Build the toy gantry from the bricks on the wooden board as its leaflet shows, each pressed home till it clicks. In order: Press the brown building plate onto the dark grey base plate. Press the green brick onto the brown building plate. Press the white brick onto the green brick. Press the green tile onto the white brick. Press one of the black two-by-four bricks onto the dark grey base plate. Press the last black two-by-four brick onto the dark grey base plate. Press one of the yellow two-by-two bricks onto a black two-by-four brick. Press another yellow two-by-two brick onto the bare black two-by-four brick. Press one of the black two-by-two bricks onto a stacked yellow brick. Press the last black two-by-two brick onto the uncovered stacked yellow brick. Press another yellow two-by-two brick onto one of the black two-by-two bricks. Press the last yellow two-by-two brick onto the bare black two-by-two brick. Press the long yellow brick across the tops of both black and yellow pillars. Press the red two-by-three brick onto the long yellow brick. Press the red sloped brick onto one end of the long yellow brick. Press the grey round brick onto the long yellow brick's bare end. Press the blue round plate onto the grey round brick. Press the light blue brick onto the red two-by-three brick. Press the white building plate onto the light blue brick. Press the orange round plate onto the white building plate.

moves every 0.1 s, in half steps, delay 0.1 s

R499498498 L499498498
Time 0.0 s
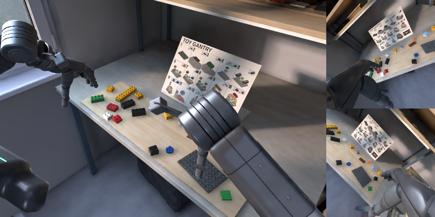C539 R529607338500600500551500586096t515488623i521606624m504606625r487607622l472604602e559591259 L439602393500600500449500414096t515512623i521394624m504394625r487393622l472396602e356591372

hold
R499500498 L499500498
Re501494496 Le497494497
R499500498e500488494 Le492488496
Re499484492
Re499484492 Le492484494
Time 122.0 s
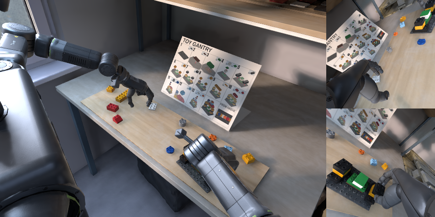C539 R545661364503600501578497562026t515526624i523566625m506567625r490542556l478542551e549603273 L476656449501600501402501481054t515488624i524420625m506419625r490460566l478461560e380579436

R499498496t501514497i500493499m500493498
Rt500501500i500499500m500499500
R499496496t500499500i500501500m500501500
R499494496t500499500i499501500m500501500
R499488496t500499500i500502500m500502500
R499482498500500500500t500499500
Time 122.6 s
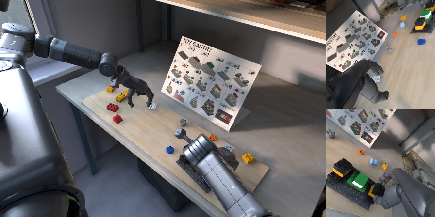C539 R545660364503600501578497562031t515523625i523568626m507568626r490542556l478542551e549603273 L476656449501600501402501481054t515488624i524420625m506419625r490460566l478461560e380579436

R499484498
R501492497
Rm500501500r500500503l501498502
Ri500501500r500499504l501497503
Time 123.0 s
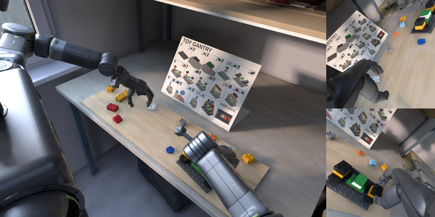C539 R545658364503600501578497562032t515523624i523570626m507570626r490542557l478541551e550602273 L476656449501600501402501481054t515488624i524420625m506419625r490460566l478461560e380579436

Rr500500505l500498505
Rr500499505
Rt500504500i500496500m500496500r500499506l500500505
Rt500506500i500494500m500494500l501500504
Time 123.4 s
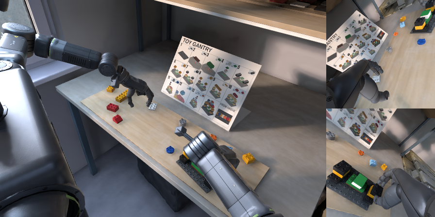C539 R545658364503600501578497562033t515523624i523570626m507570626r490541562l478539556e550602273 L476656449501600501402501481054t515488624i524420625m506419625r490460566l478461560e380579436

Ri500494500m500494500
Rt501508498i500495498m499496498
Rt502524492i499488496m499489495r500500498l500501498
Rt504539484i498481493m499482491r500500497
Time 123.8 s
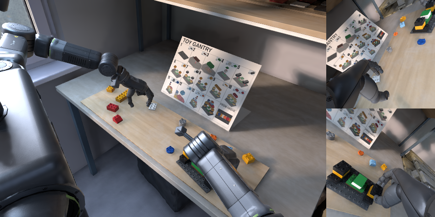C539 R545658364503600501578497562028t515524625i524567626m506567626r490541566l479539560e550602273 L476656449501600501402501481054t515488624i524420625m506419625r490460566l478461560e380579436

Rt505543480i497479492m499480490l501500497
R499502498i497478492m499479490r500500497l501501498
R499506498r500500497l501501498
R499510496l500500498
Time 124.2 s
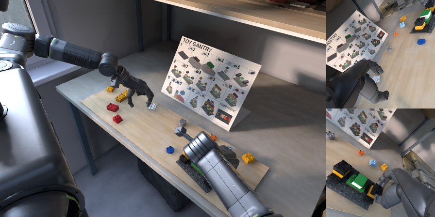C539 R545658364503600501578497562025t515526624i524566625m507566625r490541562l479540556e550602273 L476656449501600501402501481054t515488624i524420625m506419625r490460566l478461560e380579436

R499512496r500500497l500500498
R499514496
R497514497r500501497l500501498
R497518497
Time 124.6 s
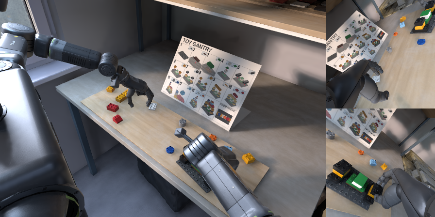C539 R545659364503600501578496562025t515527624i525566625m507567625r490541559l479541554e549603273 L476656449501600501402501481054t515488624i524420625m506419625r490460566l478461560e380579436

R497522497
R499526496t506541481m498479491r500501498l500501498
R499528496
R502500499500500500500
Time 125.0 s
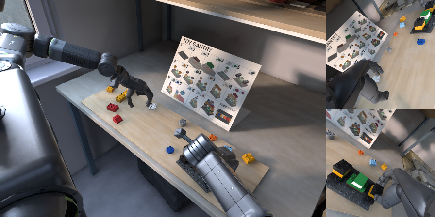C539 R545660364504600502578496562025t514526624i525566625m506566625r490542557l478542552e549604273 L476656449501600501402501481054t515488624i524420625m506419625r490460566l478461560e380579436

hold
hold
R501500497
hold
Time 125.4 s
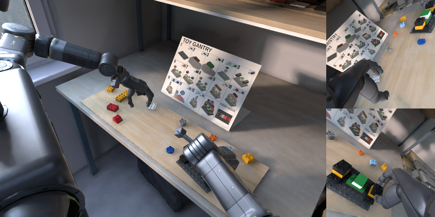C539 R545659364504600502578496562025t514526624i525566625m506566625r490542556l478542551e549604273 L476656449501600501402501481054t515488624i524420625m506419625r490460566l478461560e380579436

hold
Rt502523493i498489497m500489496 L489496512500496500500
R501498497t499500500i500499500m500499500 L477496527500488500500
Rt500499500i500501500m500501500 L459498547500476500500
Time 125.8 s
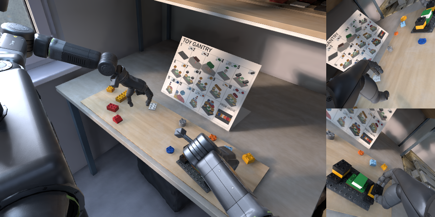C539 R545659364504600502578496562027t514525624i525566625m506566625r490542556l478542551e549604273 L474655452501600501403501477054t515488624i524420625m506419625r490460566l478461560e378579436

R501494497t500499500i500502500m500502500 L447500562500468500500
R499486496t500499500i500502500m500502500 L441502570500464500500
R501474497t500499500i500503500m500502500 L443504568500462500500
R513464506500502500500t500493500i500508500m500508500r500500503l501498502 L444504567500460500500
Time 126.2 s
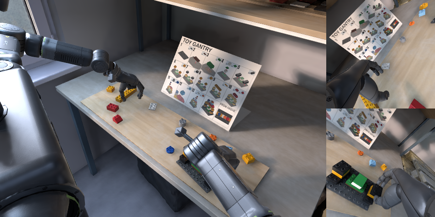C539 R545658364504600502578496562031t514523625i525569625m506569625r490542556l478542551e549603272 L464656463501600500409501458054t515488624i524420625m506419625r490460566l478461560e373578433

R529460518501506502500t500489500i499513500m500513500r500499504l500499503 L448504564500458500500
R554474535501512502500i499510500m500510500r500498508l501498506e503480535 L449504563501460502500
R575492549501516502500l500499504e499486547 L449506563501460502500
R586504556501518502500t501499500e494494557 L448506564501460502500
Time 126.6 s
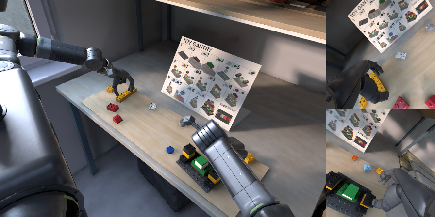C539 R553652369503600502582497557053t514513625i524581625m506580625r491540562l479540556e550600275 L454657477501600500425501434054t515488624i524420625m506419625r490460566l478461560e370577431

R586510556501520502500r500500502l500500502e489500563 L447506562500460500500
R586514556501520502500e484502566 L446506565500460500500
R584520554501520502500r500500501l500500502e479502575 L442508566500460500500
R575528547500518500500 L444510565501464502500
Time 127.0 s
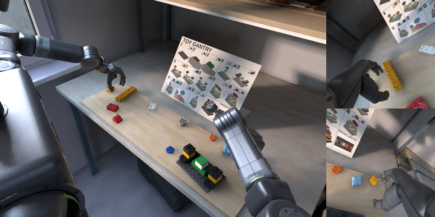C539 R572655382501600501590499544054t515513625i524581625m506581625r491540565l479540558e547599291 L441660492501600500449500414054t515488624i524420625m506419625r490460566l478461560e369577431

R564534540502516499500 L446512565501466502500
R540534525 L460514549500476500500
R521528512502504499500 L474514530502484499500
R507516502 L487508511
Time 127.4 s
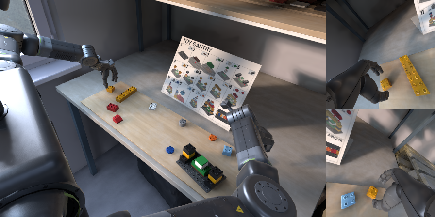C539 R581661389500600501593500538054t515513625i524581625m506581625r491540565l478540559e543601300 L433663502500600499465499406054t515488624i524420625m506419625r490460566l478461560e371578432

hold
L499496498500500500500
hold
hold
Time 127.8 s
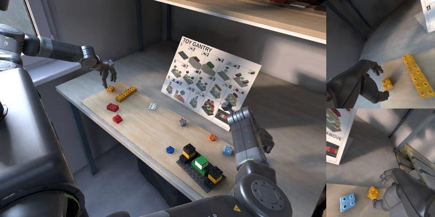C539 R582663389500600501593499537054t515513625i524581625m506581625r491540565l478540559e542602302 L431664503500600500467500406054t515488624i524420625m506419625r490460566l478461560e372579432

hold
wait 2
L501494496
hold
hold
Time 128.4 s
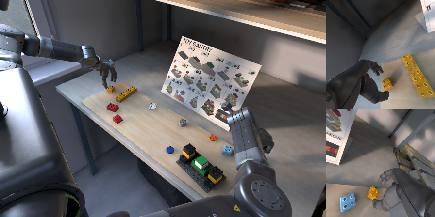C539 R582663389500600501593499537054t515513625i524581625m506581625r491540565l478540559e542602302 L432663503500600500467500406054t515488624i524420625m506419625r490460566l478461560e372578432

hold
L499516496t500495500i500505500m500505500
L499534496
L501536496500502500500t500495500i499505500m500505500
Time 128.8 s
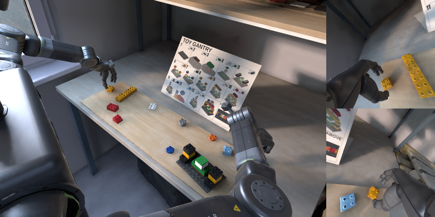C539 R582663389500600501593499537054t515513625i524581625m506581625r491540565l478540559e542602302 L432666503500600500467500406049t515486624i524422625m506421625r490460566l478461560e372579433

L499524498t500496500i499505500m500505500
L499512496t500496500i500505500m500505500
Lt500496500i500505500m500505500
Lt500496500i500505500m500505500
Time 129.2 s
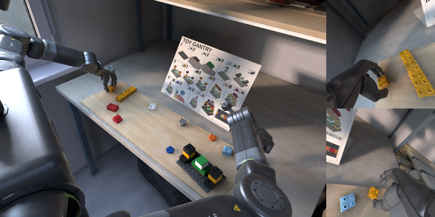C539 R582663389500600501593499537054t515513625i524581625m506581625r491540565l478540559e542602302 L432671503500600500466500406038t515481624i524428625m506428625r490460566l478461560e375580434

Lt500496500i500505500m500505500
Lt500496500i500505500m500505500
Lt500496500i500505500m500505500
Lt500496499i500502499m500502499
L499496498t501487497i499505498m500505498r500499498l501500498
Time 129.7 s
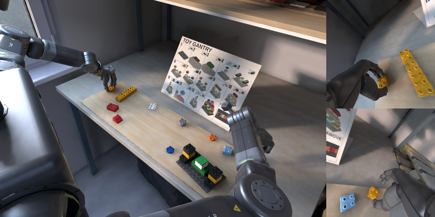C539 R582663389500600501593499537054t515513625i524581625m506581625r491540565l478540559e542602302 L432671503500600500466500406029t515477625i524434626m506433626r490460566l478461560e375580434

Lt502478494i499509497m500509496r500500497
Lt502476493i498511497m500511496r500500497l501500497
Lt502476493i498512497m499512496r500500497
L501488496i498513497r500500497l501500497
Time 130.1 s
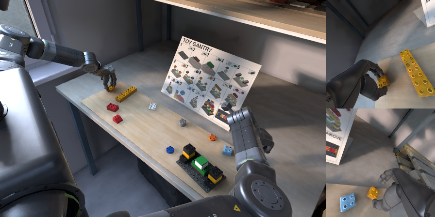C539 R582663389500600501593499537054t515513625i524581625m506581625r491540565l478540559e542602302 L432671503500600500466500406026t515475624i524434625m507434625r490460564l479461558e375580434

L503474495r500500497
L513460483r500500497l500500498
L530452458500504500500i499512496r500500497l500500498
L551452437500508500500
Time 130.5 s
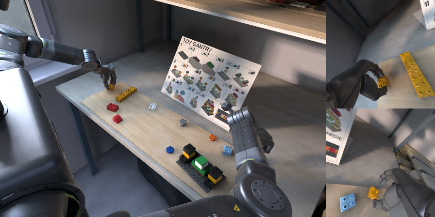C539 R582663389500600501593499537054t515513625i524581625m506581625r491540565l478540559e542602302 L433667502500600500466500406026t515476624i523435626m506434625r491460560l479461555e373579433

L562462420501510502500r500499498l500499498
L571472411500510500500
L575480408500512500500
L575484408500514500500r499499499l500499499
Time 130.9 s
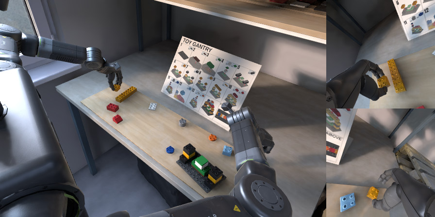C539 R582663389500600501593499537054t515513625i524581625m506581625r491540565l478540559e542602302 L444659488500600500461500408026t515476624i524435625m506434625r491459558l479460552e371578432

L573486408498514501500
L575486408498512501500e534504518
L575486408500512500500r500499499l500499499e542502520
L575484408500514500500
